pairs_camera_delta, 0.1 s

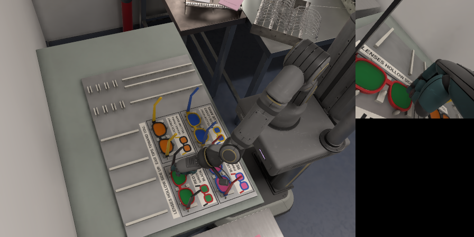R 5 179 1113, -27 44 86, -96 -5 -27, 0, tips 18 37 68, 14 40 105, 5 37 62. Base. Camera 1088, 9 -52 -85

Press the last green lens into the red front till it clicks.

position x=+0 y=+1 z=+2 rotation rx=-0.1 ry=+0.2 rz=+0.1 thumb thumb_x=+0 thumb_y=+0 thumb_z=+0 index index_x=+0 index_y=+1 index_z=+1 middle middle_x=+0 middle_y=+0 middle_z=+1 | base forward=+0 left=+0 turn_left=+0.0
